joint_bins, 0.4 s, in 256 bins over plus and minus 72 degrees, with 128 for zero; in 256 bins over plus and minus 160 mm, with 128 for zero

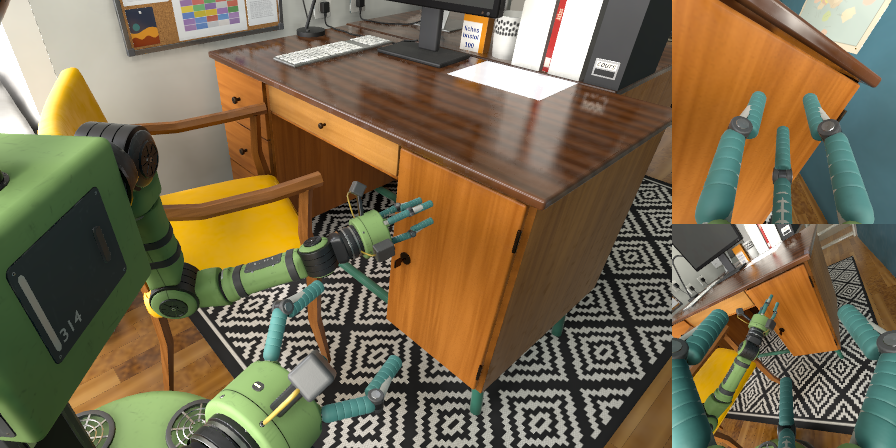R joints 16 23 -3 140 -108 64 -17, 431 -47 824, 49 87 -7, 87 -49 7, 102. L joints -3 5 13 109 -70 -17 -54, 549 407 679, 86 46 22, 12 -59 80, 41. Torso joints 417. Camera 453 -347 1175, -8 81 -58, 100 10 -1

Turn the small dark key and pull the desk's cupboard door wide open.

128 128 128 128 128 128 128 255 127 117 139 113 101 125 156 102 128
